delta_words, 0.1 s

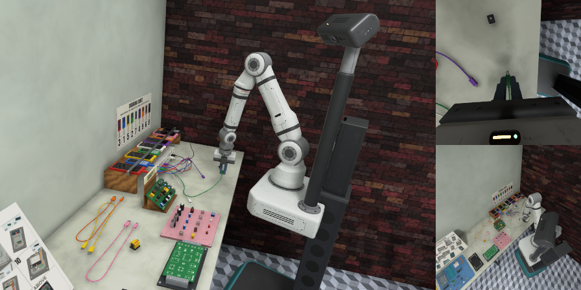R 107 697 1378, 2 99 17, 99 1 -13, 9. Base. Camera 1549, 4 37 93, 99 -12 0

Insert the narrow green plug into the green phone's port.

R left 16 up 28 away 11 ccw 9 close 9
